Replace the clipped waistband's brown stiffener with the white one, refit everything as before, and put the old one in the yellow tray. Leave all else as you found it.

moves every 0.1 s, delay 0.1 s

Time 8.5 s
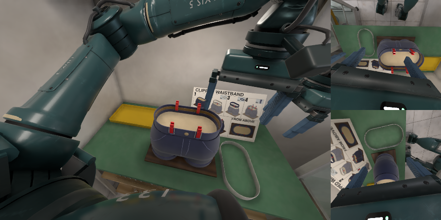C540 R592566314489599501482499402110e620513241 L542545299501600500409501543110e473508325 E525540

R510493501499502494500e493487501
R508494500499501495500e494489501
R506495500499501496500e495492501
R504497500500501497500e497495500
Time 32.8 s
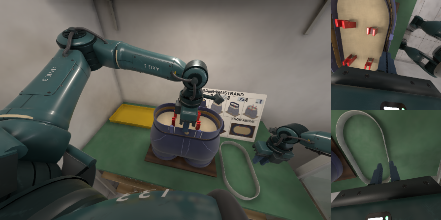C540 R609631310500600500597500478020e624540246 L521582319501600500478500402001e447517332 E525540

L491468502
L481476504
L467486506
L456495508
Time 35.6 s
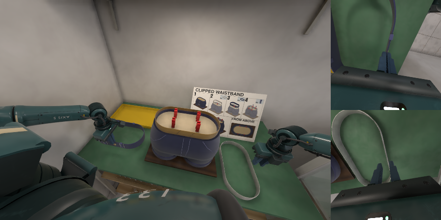C540 R610633310500600500597500478020e624542246 L431630337500600499478499402001e381544292 E525540

R504511499 L500512500
R501504499
L500500500
R500500500
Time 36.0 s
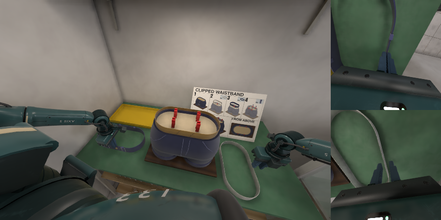C540 R612640309500600500597500478020e623545247 L430640337500600500478500402001e383544295 E525540

R500501501 L500501500
R498506502 L500506501
R496512502 L500511501500501501500
R497515501 L500511500
R499514500499500499480 L500509500500500500513
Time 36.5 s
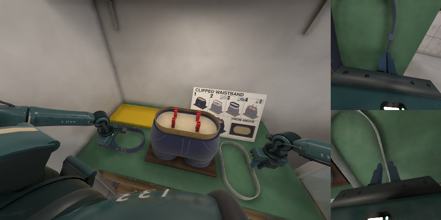C540 R611642310500600500597500478020e622546248 L430642337500600499478499402001e384544297 E525540

R500509500
R500504500500500500500 L500502500
hold
hold
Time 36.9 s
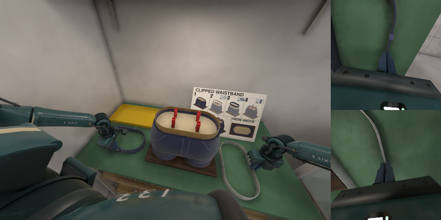C540 R611646310500600499597500478002e621549250 L430644337500600500478500402001e385544298 E525540

hold
hold
hold
hold
R500495500 L500491500
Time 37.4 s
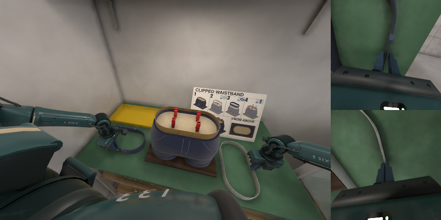C540 R611646310500600499597500478001e621549249 L430645337500600499478499402014e385544298 E525540

R500489500500501500500 L501480500500500500506
R499483499500506500500 L507468499
R498480497500511500500 L513460498
R498476496500515500500 L518455498
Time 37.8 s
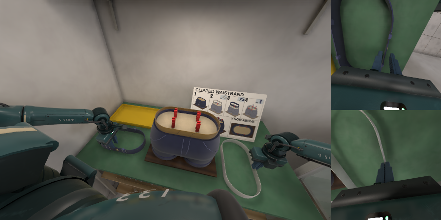C540 R611642310500600499597500474001e622546248 L431636337500600500478500402020e383544294 E525540

R497473495500517500500 L521453497
R496470495500518500500 L522452497
R497470495500519500500 L522452497
R497470496500519500500 L522453497500500500500
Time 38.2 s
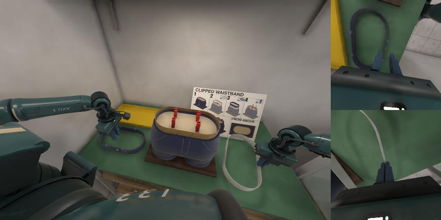C540 R609631308501600499587499451001e625540244 L440616336500600500478500402020e381543292 E525540

R497470496500519501500e503482490 L523453497
R497470495500519501500 L526454496
R498471495500518500500 L528456496
R497471495500518500500 L533460495
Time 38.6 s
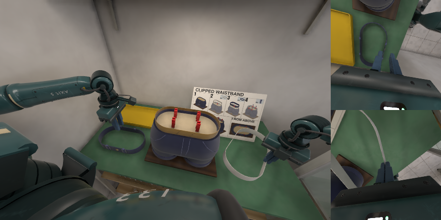C540 R608616305500600500567500426001e626532239 L451593334500600500478500403020e384540297 E525540

R497470495500519500500 L537464494
R497470495500519500500 L542471492
R497470495500518500500 L546477492e535476533
R497471495500518500500 L549485491500500500500e539476532
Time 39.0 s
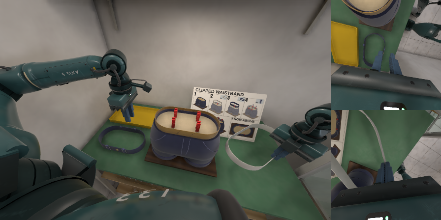C540 R607602303501600500544500410001e627527234 L468579331500600500478500403020e394533310 E525540

R498471495500519500500 L550491491e543480530
R498470495500519501500 L551497490e545483527
R497470496500518501500 L552501490
R496470496500518500500 L552504490
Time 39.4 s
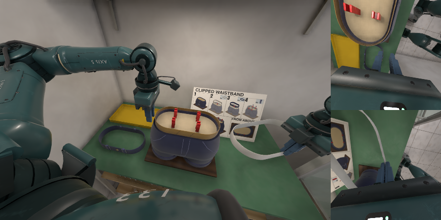C540 R606591301500600500520500402001e627521230 L487575327499600500478499403020e413524323 E525540

R497470495499518500500e497485494 L551505490
R498471495499518500500e497486494 L549504490
R498473495500517500500e497488494 L546503491
R498479496500513500500 L536503493
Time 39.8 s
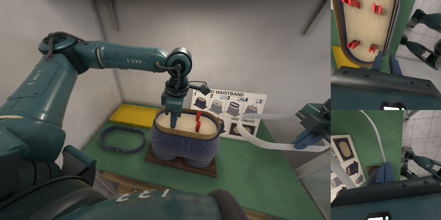C540 R605577299501600500489500401001e626516227 L512577322499600499478499403020e435520331 E525540

R498486498500509500500 L524502495
R498493499 L512501498
R500498500500501500500
hold
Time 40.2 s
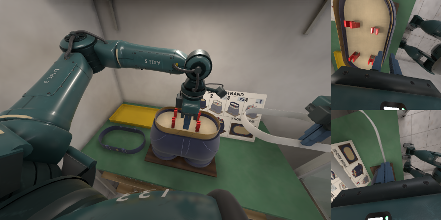C540 R604571297501600500478500402001e626513226 L521578320500600499478499402020e447520333 E525540

hold
hold
hold
L500505500
L500511500
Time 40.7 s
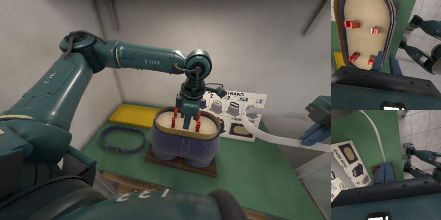C540 R604571298501600500478500402001e626513226 L521578320500600499478499403020e447520333 E525540

L500518500501500500500
L501521500501500499500
L501519500
L500514501
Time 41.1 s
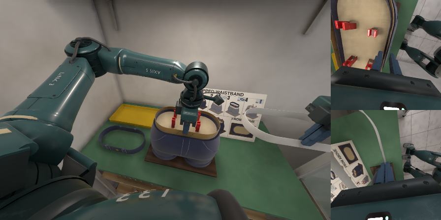C540 R604571298501600500478500402001e626513226 L521586320500600500478500403020e447523334 E525540

L500507500
hold
hold
L500500500500500500480
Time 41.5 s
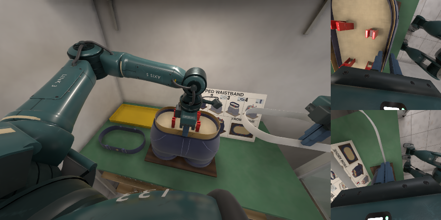C540 R604571298501600500478500402001e626513226 L521588320501600500478500402020e447525334 E525540

hold
L500501500
hold
hold
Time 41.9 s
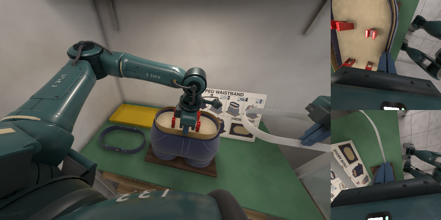C540 R604571298501600500478500402001e626513226 L521588320501600500478500402001e447525334 E525540

hold
L500492500e501492498
L499482500
L499471501
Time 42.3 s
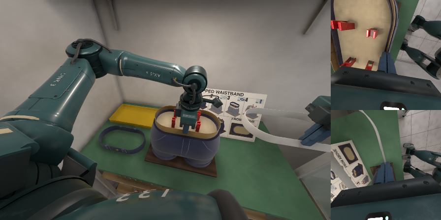C540 R604572298501600500478500402001e626513226 L521586320501600500478500403001e447524334 E525540

L497465503
L491470509
L482480515
L472490523
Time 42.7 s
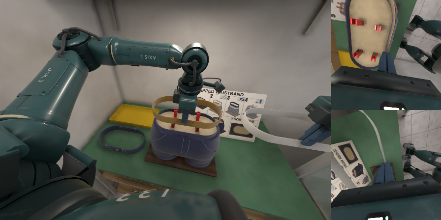C540 R604572298500600500478500402001e625513226 L518573323501600500478500403001e444518332 E525540

L464497530
L459500534
L458501534e463507490
L458501534
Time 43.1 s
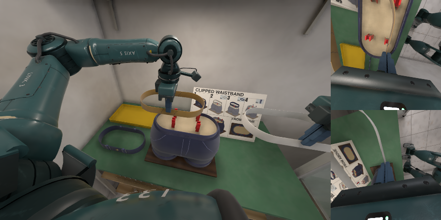C540 R604571298500600500478500402001e626513226 L503572336501600500478500403001e429521330 E525540

R498500500 L459500535
R492500502 L459501535500500501500
R483500505 L458501534
R470500509 L458501535
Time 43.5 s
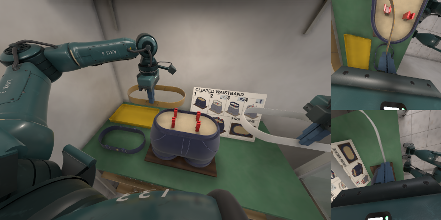C540 R602571298501600500478500402001e625513226 L484572351501600500478500403001e415525325 E525540

R459500512e488489524 L458501535500500500500e483504490
R453500513e484487529 L459501535
R451500514e482488530 L459502534
R450501513e480490531 L460509533
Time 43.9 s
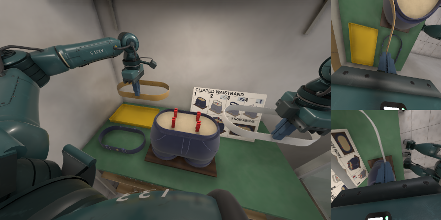C540 R584572303501600500478500402001e620509236 L466572367501600500478500403001e408527321 E525540

R451501514e478491531 L462516533
R451500514e475492531 L468527530
R451500514e473494531 L474537526
R451500514e470495530 L481545520
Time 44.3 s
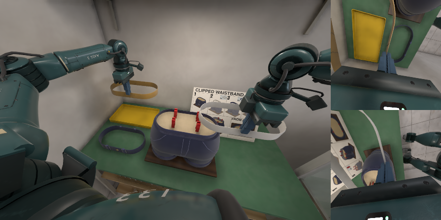C540 R562572309501600500478500402001e610504250 L451582380501600500478500403001e406530320 E525540

R450500514e468496529 L487549515
R451501514e466498528 L491552512
R451501514e465499526 L494552511
R453501513e464500523 L495553510500500500500
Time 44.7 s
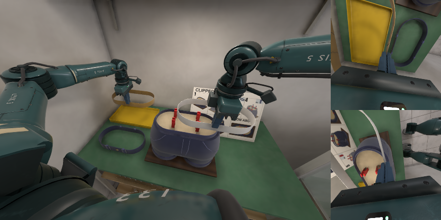C540 R541572315501600499478500402001e596503263 L445603387500600500478500403001e407537322 E525540

R456502512 L495553510
R465510510 L495551510
R476517507 L495547509
R487520504 L496537507
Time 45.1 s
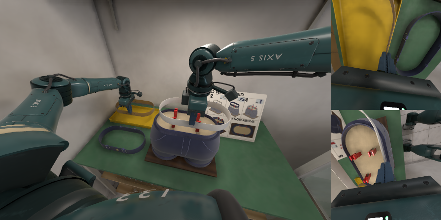C540 R523575320501600499478500402001e581504273 L443626391500600499478500403001e414545326 E525540

R494518502 L498524504
R498511500 L499511502
L500503501
hold
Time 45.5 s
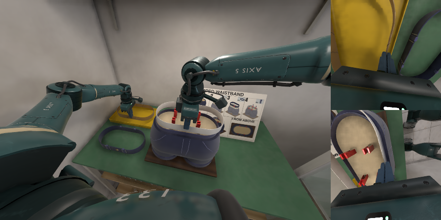C540 R521581320501600499478500402001e578508276 L442635393500600500478500403001e418551327 E525540

hold
R497501499500500501500 L500508501
R495503498499499502500 L500516502
R496509498 L500522503
